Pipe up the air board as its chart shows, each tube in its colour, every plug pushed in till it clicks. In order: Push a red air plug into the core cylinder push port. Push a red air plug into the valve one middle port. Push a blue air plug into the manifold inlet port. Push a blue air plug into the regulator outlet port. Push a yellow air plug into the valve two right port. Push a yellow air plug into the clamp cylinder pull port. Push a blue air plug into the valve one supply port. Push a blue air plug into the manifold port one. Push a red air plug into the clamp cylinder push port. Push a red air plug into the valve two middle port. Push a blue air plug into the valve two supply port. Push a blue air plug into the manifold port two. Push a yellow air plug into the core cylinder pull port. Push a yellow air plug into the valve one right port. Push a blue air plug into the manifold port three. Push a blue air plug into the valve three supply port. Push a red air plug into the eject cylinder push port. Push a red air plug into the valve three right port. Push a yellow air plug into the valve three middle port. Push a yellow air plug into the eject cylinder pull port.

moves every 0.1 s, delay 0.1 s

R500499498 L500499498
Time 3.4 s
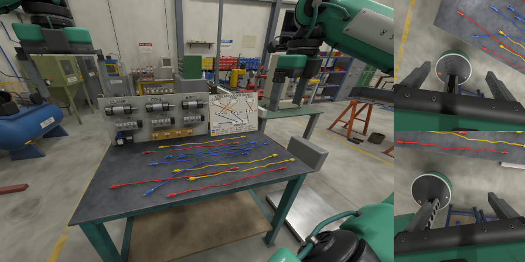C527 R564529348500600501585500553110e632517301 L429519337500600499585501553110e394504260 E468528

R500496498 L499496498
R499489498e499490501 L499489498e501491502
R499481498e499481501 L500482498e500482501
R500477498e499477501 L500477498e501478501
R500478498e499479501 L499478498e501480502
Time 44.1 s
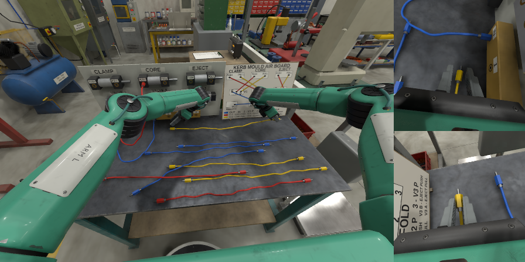C544 R613625405571571506509500400015e614549325 L465626396429570496494500600026e450558326 E494544

L498514502500511499500e491510501
R499498499e494499503 L497515502501510500500e494510500
L498517501501506500500
L499516500
L500513499
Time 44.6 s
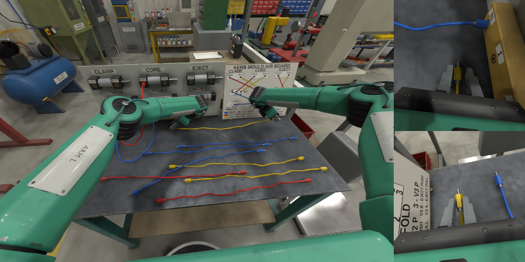C544 R613624405571571506509500400015e614548325 L464635397430571506508499600026e447562326 E494544

L500508498
L499503498
hold
hold
L499499499500500500474
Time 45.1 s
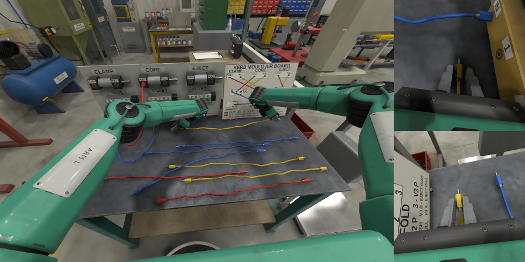C544 R613625405571571506509500400015e614548325 L464638397430571506508499600026e448563326 E494544

hold
L499499498
hold
R498496499 L499497498
R494486501500497500500 L499490494
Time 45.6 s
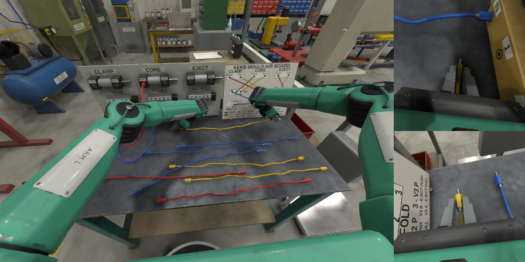C544 R613624405571571506509500400015e614548325 L464637397430571506508499600015e448563326 E494544

R489473504500492500500 L500482488500502500500
R484461506500489500500 L500475482500506500500
R479455507500487500500 L500470477500511500500
R471456507500485500500 L499468476499513499500
R465460506500485500500 L499467477499513500500
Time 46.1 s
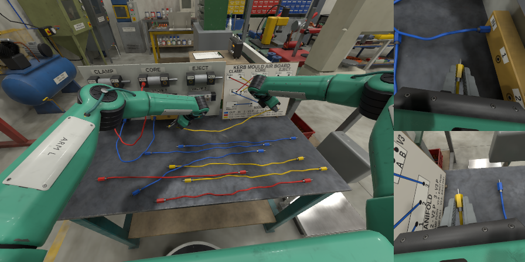C544 R603605409567571521530500405015e615538323 L465624388431571517523499597015e434548327 E494544

R458468505500486500500 L498467479500513500500
R453475503500486500500 L496466480500513500500
R450480501500485500500 L494466481499513500500
R448484500500485500500 L493465482499513500500
R447489499500485500500 L492464483500513500500
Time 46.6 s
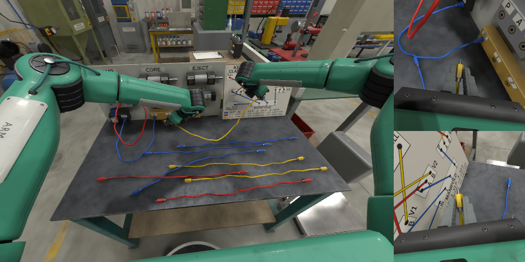C544 R577592411559571539555500417015e609531325 L463606378438571533547500588015e419530322 E494544

R446493498500485500500e478493509 L489464485500513500500
R446495497500486500500 L486465488500513500500
R446497496500486500500 L484466490500513500500
R446500495500485500500 L481467493500513500500
R446502495500485501500 L478468497500513500500
